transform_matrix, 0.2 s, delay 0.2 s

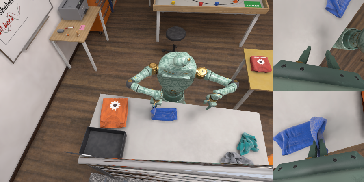R 448 -177 152, 12 -12 -99, -2 -99 12, 9. L 408 307 221, 9 -23 -97, -93 -36 0, 50. Base. Camera 1255 -67 1766, -51 -17 -85, -19 98 -9
right matrix: 0.993 -0.021 0.119 0.448 -0.006 -0.993 -0.121 -0.177 0.121 0.119 -0.985 0.152; gripper: 0.009
left matrix: 0.347 -0.934 0.087 0.408 -0.905 -0.358 -0.230 0.307 0.246 0.001 -0.969 0.221; gripper: 0.050
base: 0.000 0.000 0.000

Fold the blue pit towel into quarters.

right matrix: 0.989 -0.036 0.143 0.447 -0.008 -0.981 -0.196 -0.125 0.148 0.193 -0.970 0.143
left matrix: 0.347 -0.934 0.087 0.408 -0.905 -0.358 -0.231 0.307 0.247 0.001 -0.969 0.221
